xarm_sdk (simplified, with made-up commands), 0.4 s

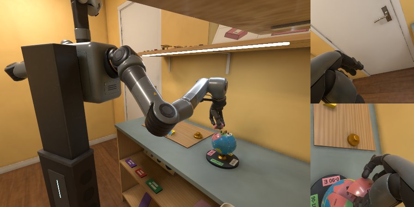R 313 -581 182, -19 -31 -93, 92 28 -28, 14, tips 16 33 124, 27 84 110, 6 44 74, -14 68 121. L 416 443 437, 0 -1 -100, -100 -1 0, 96, tips 17 13 122, 29 -106 123, 6 -107 125, -18 -107 121. Base. Camera -484 -598 495, 88 41 -25, 42 -91 -1
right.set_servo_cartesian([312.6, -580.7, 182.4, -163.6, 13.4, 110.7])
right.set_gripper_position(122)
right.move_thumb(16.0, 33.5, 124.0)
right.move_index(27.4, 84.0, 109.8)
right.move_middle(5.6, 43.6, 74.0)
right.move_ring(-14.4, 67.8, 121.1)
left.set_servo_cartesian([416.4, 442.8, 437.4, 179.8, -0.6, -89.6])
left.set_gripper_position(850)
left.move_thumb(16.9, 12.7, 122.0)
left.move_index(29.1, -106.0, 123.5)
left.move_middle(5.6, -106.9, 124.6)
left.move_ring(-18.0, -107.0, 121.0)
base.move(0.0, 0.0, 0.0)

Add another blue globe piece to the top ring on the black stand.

right.set_servo_cartesian([311.9, -584.7, 179.4, -163.6, 13.9, 109.9])
right.set_gripper_position(4)
right.move_thumb(16.9, 38.2, 123.0)
right.move_index(27.1, 81.3, 108.6)
right.move_middle(5.6, 43.6, 74.1)
right.move_ring(-14.5, 67.7, 121.1)
left.set_servo_cartesian([416.7, 443.5, 437.1, 179.8, -0.6, -89.6])
